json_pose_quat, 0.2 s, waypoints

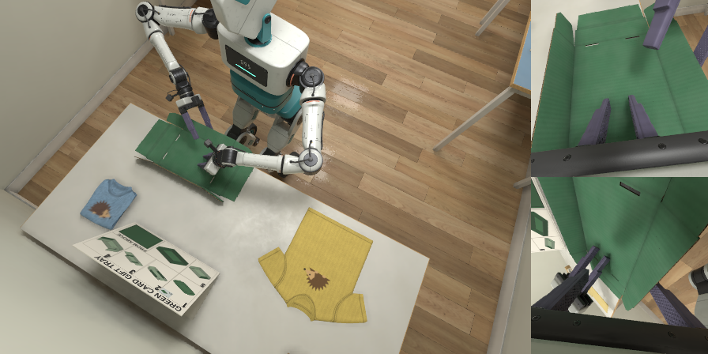R 377 -76 61, 36 74 -58, -76 -13 -64, 116. L 476 2 21, 10 -61 -78, -99 -17 0, 35. Base. Camera 748 524 1196, -30 -20 -93, -60 80 3
{"right": {"position": [0.377, -0.076, 0.061], "rotation": [0.458, -0.750, 0.474, 0.052], "gripper": 0.116}, "left": {"position": [0.476, 0.002, 0.021], "rotation": [0.212, 0.721, -0.610, 0.251], "gripper": 0.035}, "base": [0.000, 0.000, 0.000]}

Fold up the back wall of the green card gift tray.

{"right": {"position": [0.385, -0.075, 0.077], "rotation": [0.461, -0.748, 0.475, 0.053], "gripper": 0.115}, "left": {"position": [0.474, 0.003, 0.014], "rotation": [0.209, 0.722, -0.611, 0.246]}}
